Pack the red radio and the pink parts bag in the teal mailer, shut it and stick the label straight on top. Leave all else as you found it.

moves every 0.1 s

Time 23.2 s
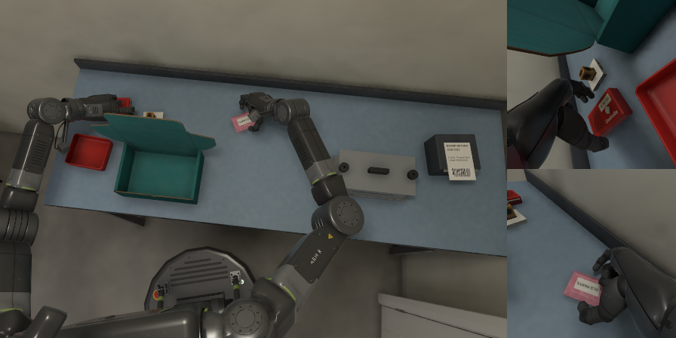C574 R494755364462591483462502593041t516509618i515585618m506544575r490540566l479539560e549706277 L391751367497587550400497500074t515498625i524409625m506409625r490460566l478461560e355710271

L500517502t500496500i500505500m500505500
L500516502t500496500i500505500m500505500
L500510500t500496500i500505500m500505500
Lt500496500i500505500m500505500
L499499499t500496500i500505500m501500500
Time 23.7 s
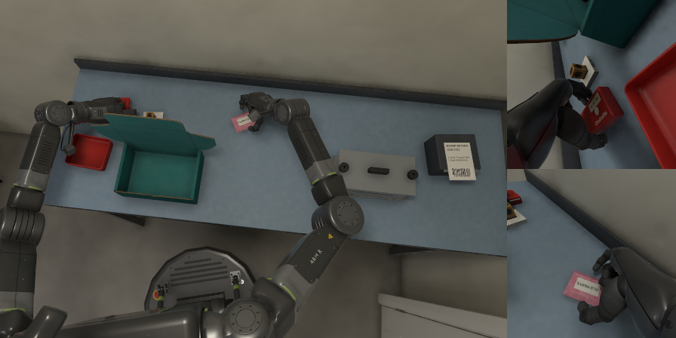C574 R494755364461591483462502593041t516509618i515585618m506544575r490540566l479539560e549706277 L392757368497587550400497500062t515493625i524417625m506416625r490460566l478461560e358712271

Lt500496500i500505500m500499500
L499499499500499500500t500496500i500505500
Lt500496500i500499500m500499500
Lt500497500i500501500m500502500
Lt500492500i499504500m500505500r500499498l501499498
Lt500487499i499508499m500507499r500500497
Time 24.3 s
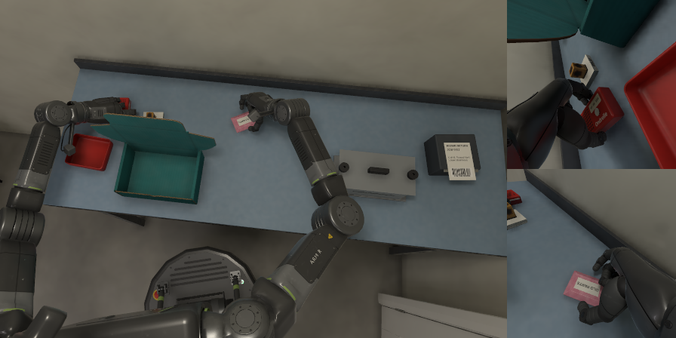C574 R493755364461591483462502593041t516509618i515585618m506544575r490540566l479539560e549706277 L392757368496587550400496499057t515489625i524419626m506416625r490460566l479461559e358712271

Lt501487499i499508499m500506499r500500497l501499497
Lt501485498i499509499m500507499r500500497
Lr500500497l500500498
Lr500500497l500500498
L499496499i500509499r500500497l500500498
L499493499
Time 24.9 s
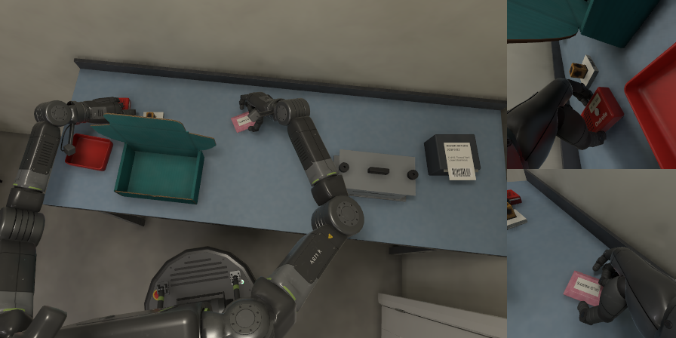C574 R493755364461591483462502593041t516509618i515585618m506544575r490540566l479539560e549706277 L392756368497587550400497499055t515488624i524420625m506417625r490460560l479460554e358712271

L499484499r500499497l500499498
L499472498
L491465494
L477467486500498500500r500499498l500499498
L463475479500496500500
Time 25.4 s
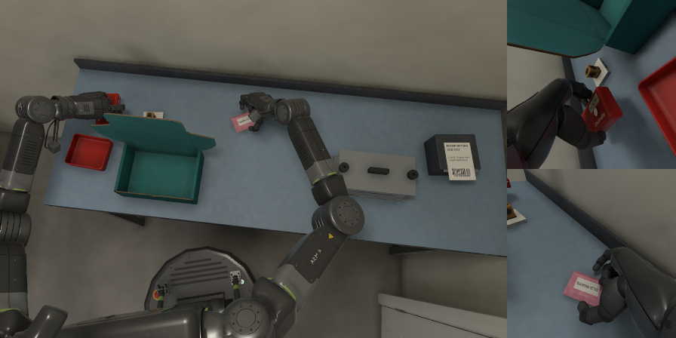C574 R494755364461591483462502593041t516509618i515585618m506544575r490540566l479539560e549706277 L386743365495587550400496497054t515488624i524420625m506418625r490459557l478459552e351709269

L456482475500495500500e462499476
L452484473500494500500r499498499
L452486472500495500500
L453485472500495500500
L452485472500495500500
